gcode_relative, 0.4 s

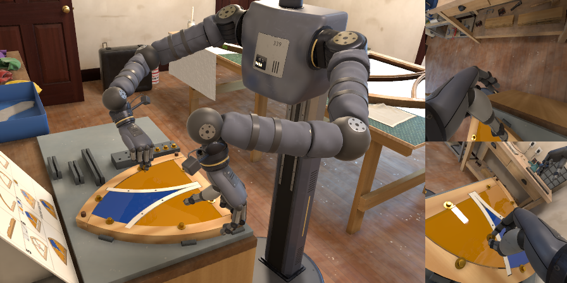R 502 -133 106, -1 3 -100, -9 100 3, 1, tips 15 34 124, 16 57 125, 6 44 66, -10 42 58, -22 41 53. L 585 290 200, 18 -29 -94, 49 -80 34, 84, tips 3 26 115, 21 -73 126, 2 -74 126, -10 -40 67, -22 -39 60. Base. Camera 1041 787 761, -59 -66 -47, -76 65 3

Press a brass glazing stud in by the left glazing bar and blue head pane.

T1 G91 G1 X68.3 Y93.9 Z-2.0 A0.1 B0.0 C-8.4 S0.4
T1 M100 (thumb) 0.2 3.8 -0.7
T1 M100 (index) 1.0 -2.2 -1.5
T1 M100 (middle) 0.0 0.1 -1.6
T1 M100 (ring) 0.0 0.6 -1.0
T1 M100 (little) -0.4 1.0 -1.4
T2 G91 G1 X0.0 Y0.0 Z0.0 A0.0 B0.0 C0.0 S83.4
